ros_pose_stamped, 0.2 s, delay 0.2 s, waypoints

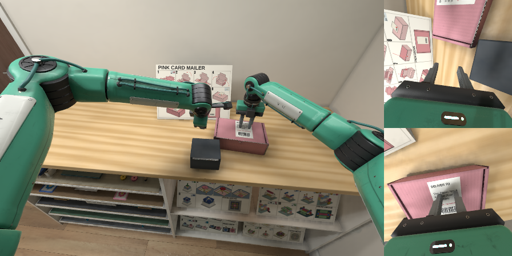R 733 -206 85, 0 0 -100, -12 -99 0, 30. L 683 -7 141, 55 -8 -83, -82 11 -56, 48. Base. Camera 140 5 554, 76 5 -64, 7 -100 0
right_pose: {position: {x: 0.7327, y: -0.2063, z: 0.0850}, orientation: {x: 0.998, y: -0.061, z: 0.000, w: 0.000}}
right_gripper: {position: 0.0297}
left_pose: {position: {x: 0.6829, y: -0.0074, z: 0.1407}, orientation: {x: -0.630, y: 0.720, z: -0.220, w: 0.189}}
left_gripper: {position: 0.0485}
base: {forward: 0.0000, left: 0.0000, turn_left: 0.000}

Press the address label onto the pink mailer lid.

right_pose: {position: {x: 0.7124, y: -0.2026, z: 0.0950}, orientation: {x: 0.998, y: -0.065, z: -0.004, w: 0.003}}
left_pose: {position: {x: 0.7071, y: 0.0503, z: 0.1507}, orientation: {x: -0.638, y: 0.731, z: -0.185, w: 0.157}}
left_gripper: {position: 0.0501}
base: {forward: 0.0001, left: 0.0001, turn_left: 0.000}
